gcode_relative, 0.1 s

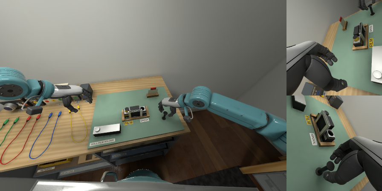R 438 -120 82, 0 0 -100, 61 79 0, 34, tips 15 22 124, 21 72 125, 4 71 125. L 396 294 195, 0 0 -100, -81 58 0, 54, tips 15 -12 124, 21 -81 126, 4 -81 126. Base. Head 2 48. Camera 135 2 557, 67 2 -74, 3 -100 0

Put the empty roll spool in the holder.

T1 G91 G1 X-0.6 Y-0.5 Z-4.5 A0.0 B0.0 C0.0 S34.4
T2 G91 G1 X0.0 Y0.0 Z0.0 A0.0 B0.0 C0.0 S53.7
